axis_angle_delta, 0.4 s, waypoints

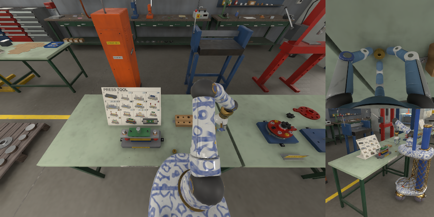R 447 -252 872, 0 0 -100, 75 66 0, 38, tips 0 -27 147, 24 13 147, -24 13 147. Base. Head 0 50. Camera 17 151 1604, 65 0 -76, 0 -100 0

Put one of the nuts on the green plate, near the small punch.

position: 0.0 0.0 -0.8; rotation: -0.74 -0.67 0.04 0.6; gripper: 3.5; thumb: 0.0 0.3 0.0; index: -0.3 -0.1 0.0; middle: 0.3 -0.1 0.0
base: 0.0 0.0 0.0
head: -0.1 0.0
